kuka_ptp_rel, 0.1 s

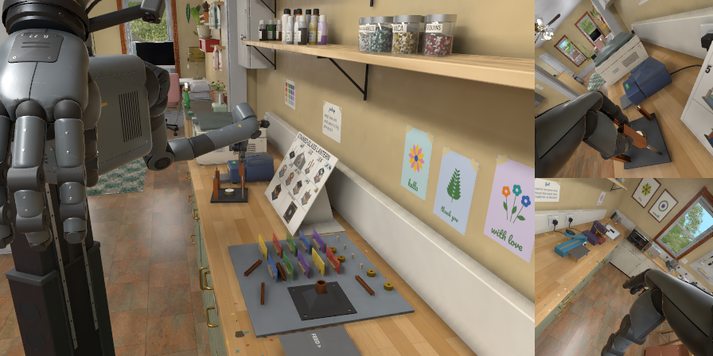R joints 62 114 -44 97 -100 91 -117, 479 -500 530, -1 0 -100, 50 -87 -1, 96, tips 17 -13 122, 29 106 123, 6 107 125, -18 107 121. L joints -21 26 50 97 -5 -95 76, 103 746 187, -3 2 -100, 62 -79 -4, 3, tips 17 -31 123, 24 -58 125, 6 -45 64, -14 -43 57. Torso joints 848. Base. Camera 740 -762 660, -31 89 -32, 94 33 0

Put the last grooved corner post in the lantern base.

L: PTP_REL {A1 0.04, A2 -0.08, A3 -0.10, A4 -0.26, A5 -0.09, A6 0.29, A7 0.12}
L: GRIP(0.0)
